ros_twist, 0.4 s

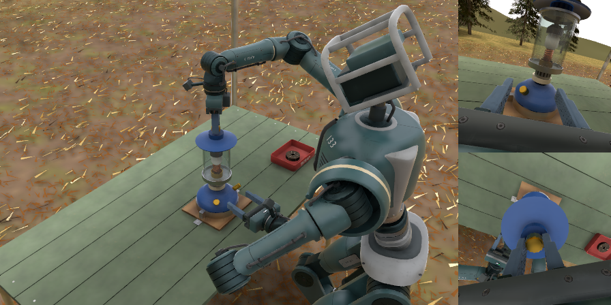R 491 -53 328, -1 1 -100, 33 -94 -1, 27. L 376 32 130, 91 -41 0, -41 -91 0, 70. Base. Camera 16 1013 1015, 31 -77 -56, -93 -37 0

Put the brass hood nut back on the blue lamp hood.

right_twist: {linear: {x: 0.000, y: -0.001, z: -0.003}, angular: {x: -0.01, y: 0.02, z: -1.70}}
right_gripper: {position: 0.000}
left_twist: {linear: {x: 0.000, y: 0.000, z: 0.000}, angular: {x: 0.00, y: 0.00, z: 0.00}}
left_gripper: {position: 0.070}
cmd_vel: {linear: {x: 0.000, y: 0.000}, angular: {z: 0.000}}
